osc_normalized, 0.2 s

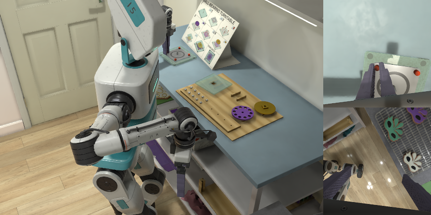R 323 -393 196, 0 0 -100, 0 -100 0, 128. L 60 751 28, 0 0 -100, 50 87 0, 11. Base. Camera 428 -1289 1194, -15 78 -61, 98 18 -2

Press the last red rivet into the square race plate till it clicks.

[0.000, 0.000, 0.000, 0.000, 0.000, 0.000, -1.00, -0.003, -0.003, 0.008, -0.005, 0.003, 0.001, 0.59, 0.000, 0.000, 0.000]
